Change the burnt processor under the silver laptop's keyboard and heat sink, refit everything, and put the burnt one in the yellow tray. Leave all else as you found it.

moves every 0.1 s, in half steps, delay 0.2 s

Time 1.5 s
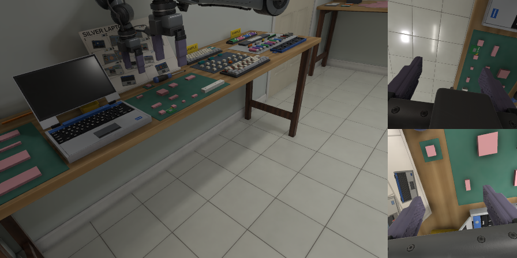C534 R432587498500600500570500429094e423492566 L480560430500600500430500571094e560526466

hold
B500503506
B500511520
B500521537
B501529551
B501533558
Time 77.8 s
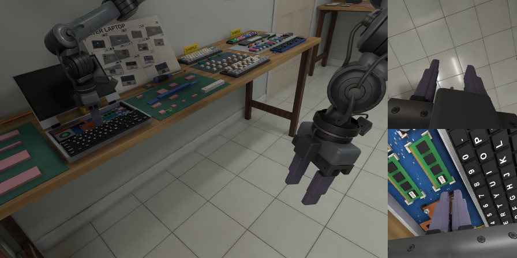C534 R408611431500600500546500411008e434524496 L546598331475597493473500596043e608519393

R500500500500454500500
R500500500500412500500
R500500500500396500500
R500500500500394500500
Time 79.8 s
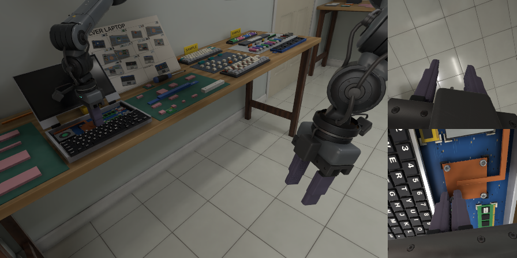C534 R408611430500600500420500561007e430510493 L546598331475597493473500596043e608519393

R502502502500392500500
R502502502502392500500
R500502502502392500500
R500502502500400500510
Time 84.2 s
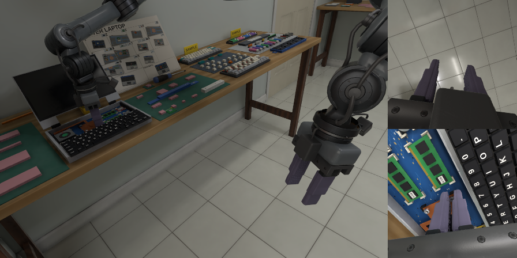C534 R408611431500600500546500411008e433525496 L546598331475597493473500596043e608520393

hold
R500500500502454500500
R500500500502406500500
R500500500500392500500
R500500500500392500500
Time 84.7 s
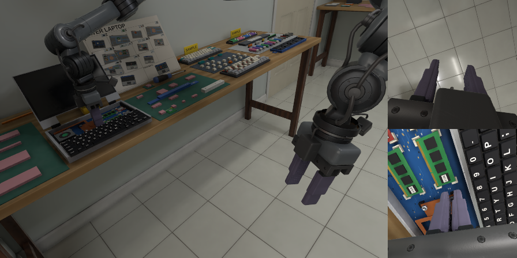C534 R408611431500600500566500425008e433524496 L546598331475597493473500596043e608520393

R500500500500392500500
R500500500500392500500
R500500500500392500500e494480497
R500500500500392500500
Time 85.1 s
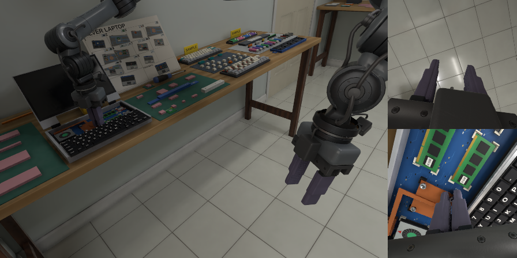C534 R408611431500600500600500499008e432521496 L546598331475597493473500596043e608520393

R500500500500392500500
R502500500500392500500
R502500500500392502500
R502500500500392502500
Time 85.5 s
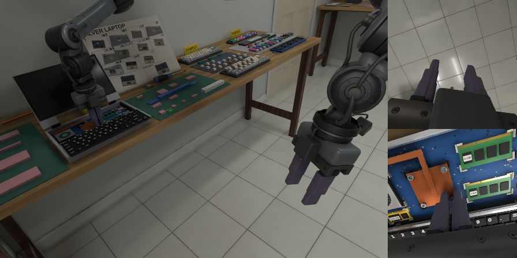C534 R408611431501600500568500573008e431518495 L546598331475597493473500596043e608519393

R502500500500392500500
R502500500500392500500
R502500500500392500500
R502500502500392500500
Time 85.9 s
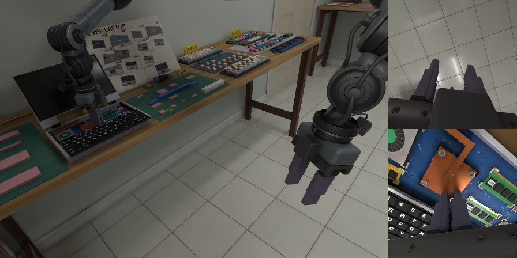C534 R408611431500600500491500600008e430514495 L546598331475597493473500596043e608519393

R502500502500392500500e495476493
R502500502500392500500
R502500502502392500500
R502500502502392500500
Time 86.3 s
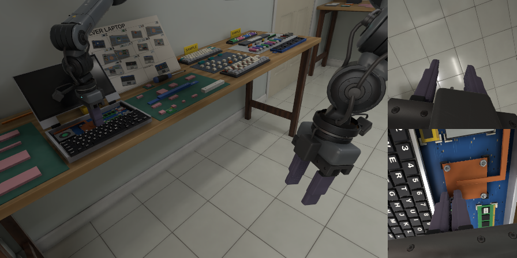C534 R408611430500600499420500561008e429510494 L546598331475597493473500596043e608519393

R502500502500392500500
R500500500500392500500
R500500502500392500500
R500502500500392500500
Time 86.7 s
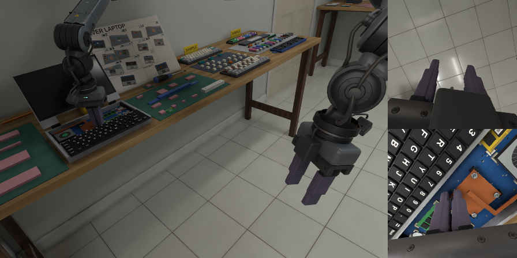C534 R408611431500600500402500481008e429506492 L546598331475597493473500596043e608519393

R500502502502394500500
R500500502500400500500
R500498500500438500500
R500494500500480500500
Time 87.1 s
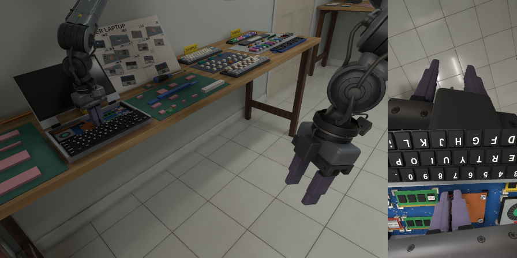C534 R408611431500600500447500415008e430501490 L546598331475597493473500596043e608519393

hold
hold
hold
R500502500
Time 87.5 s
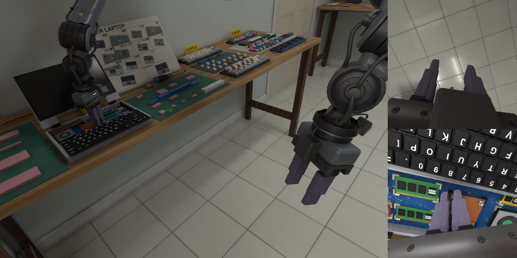C534 R408610431500600500463500407008e430499489 L546598331475597493473500596043e608519393

R500506500500500500510
R500504500500500500506
hold
hold
hold
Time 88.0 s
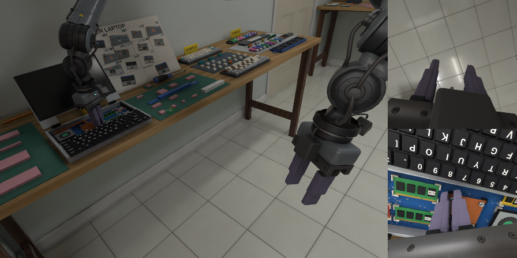C534 R408611431500600500463500407008e430499489 L546598331475597493473500596043e608519393

hold
R500500500500502500500
R500492500500516500500
R496486498500532500500
R482488484500538500500
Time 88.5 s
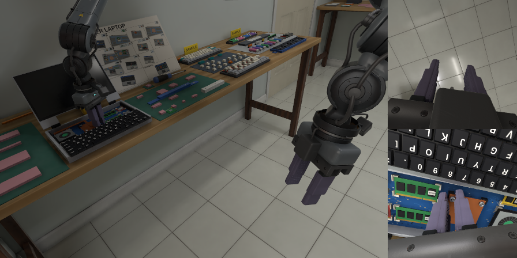C534 R408611431500600500461500408014e430499489 L546598331475597493473500596043e608519393

R470496470500538500500
R465500461500538500500
R464502463500542500500
R479500477500566500500
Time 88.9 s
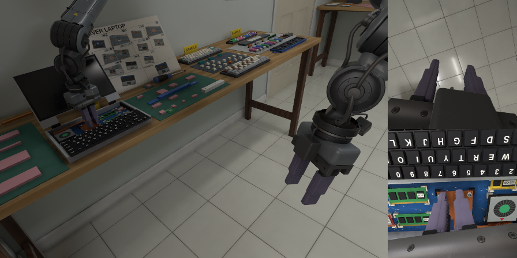C534 R404609426500600500436500423014e432501486 L546598331475597493473500596043e608519393

R493500493500594502500
R498500502502606502500
R498500502500606500500
R500500498500606500500
